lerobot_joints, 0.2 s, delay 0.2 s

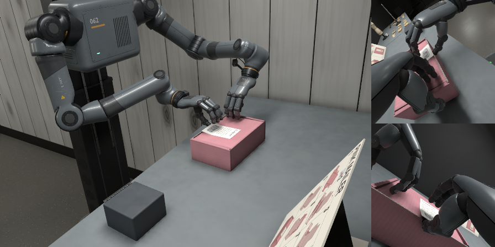R joints 11 11 -56 109 126 67 -112, 493 91 100, 65 2 -76, 76 1 65, 39, tips 17 19 123, 26 75 125, 6 75 125, -15 75 121. L joints 21 43 -18 98 84 -87 -58, 509 211 94, -9 -3 -100, -3 100 -3, 47, tips 17 -15 124, 26 -78 125, 6 -78 124, -15 -79 121. Torso joints 693. Base. Camera 1158 -808 627, -60 68 -43, 77 63 -8
{"right_j1.pos": 10.9, "right_j2.pos": 10.6, "right_j3.pos": -56.4, "right_j4.pos": 108.5, "right_j5.pos": 126.1, "right_j6.pos": 67.2, "right_j7.pos": -111.5, "right_grip.pos": 41, "right_thumb_x.pos": 16.9, "right_thumb_y.pos": 19.1, "right_thumb_z.pos": 123.1, "right_index_x.pos": 26.0, "right_index_y.pos": 74.5, "right_index_z.pos": 124.7, "right_middle_x.pos": 5.6, "right_middle_y.pos": 75.0, "right_middle_z.pos": 125.0, "right_ring_x.pos": -15.1, "right_ring_y.pos": 75.5, "right_ring_z.pos": 121.4, "left_j1.pos": 20.8, "left_j2.pos": 42.8, "left_j3.pos": -18.1, "left_j4.pos": 97.6, "left_j5.pos": 84.1, "left_j6.pos": -86.9, "left_j7.pos": -58.4, "left_grip.pos": 49, "left_thumb_x.pos": 17.0, "left_thumb_y.pos": -14.9, "left_thumb_z.pos": 123.8, "left_index_x.pos": 26.4, "left_index_y.pos": -78.4, "left_index_z.pos": 124.7, "left_middle_x.pos": 5.6, "left_middle_y.pos": -78.4, "left_middle_z.pos": 124.4, "left_ring_x.pos": -15.4, "left_ring_y.pos": -78.7, "left_ring_z.pos": 121.3, "t1.pos": 693.0, "forward.pos": 0.0, "left.pos": 0.0, "turn_left.pos": 0.0}

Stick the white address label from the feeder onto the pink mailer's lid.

{"right_j1.pos": 11.2, "right_j2.pos": 10.4, "right_j3.pos": -55.9, "right_j4.pos": 108.9, "right_j5.pos": 126.8, "right_j6.pos": 67.3, "right_j7.pos": -112.5, "right_grip.pos": 40, "right_thumb_x.pos": 16.9, "right_thumb_y.pos": 19.5, "right_thumb_z.pos": 123.0, "right_index_x.pos": 26.5, "right_index_y.pos": 74.7, "right_index_z.pos": 125.2, "right_middle_x.pos": 5.6, "right_middle_y.pos": 75.2, "right_middle_z.pos": 124.8, "right_ring_x.pos": -15.5, "right_ring_y.pos": 75.4, "right_ring_z.pos": 121.3, "left_j1.pos": 21.4, "left_j2.pos": 42.4, "left_j3.pos": -19.4, "left_j4.pos": 96.2, "left_j5.pos": 83.1, "left_j6.pos": -86.9, "left_j7.pos": -58.3, "left_grip.pos": 51, "left_thumb_x.pos": 17.3, "left_thumb_y.pos": -14.8, "left_thumb_z.pos": 123.3, "left_index_x.pos": 26.4, "left_index_y.pos": -78.5, "left_index_z.pos": 124.7, "left_middle_x.pos": 5.6, "left_middle_y.pos": -82.3, "left_middle_z.pos": 127.1, "left_ring_x.pos": -15.4, "left_ring_y.pos": -78.9, "left_ring_z.pos": 121.3, "t1.pos": 692.4, "forward.pos": 0.0, "left.pos": 0.0, "turn_left.pos": 0.0}
